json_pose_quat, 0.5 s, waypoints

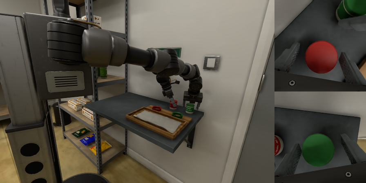R 779 -106 44, 32 32 -89, 70 -72 0, 78. L 716 -7 44, 37 -27 -89, -58 -81 0, 78. Base. Camera 71 -685 377, 43 86 -27, 90 -44 3
{"right": {"position": [0.779, -0.106, 0.044], "rotation": [0.088, -0.901, -0.367, -0.216], "gripper": 0.078}, "left": {"position": [0.716, -0.007, 0.044], "rotation": [0.073, 0.926, -0.298, 0.221], "gripper": 0.078}, "base": [0.000, 0.000, 0.000]}

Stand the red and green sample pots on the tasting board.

{"right": {"position": [0.779, -0.106, 0.045], "gripper": 0.013}, "left": {"position": [0.715, -0.006, 0.044], "gripper": 0.013}}
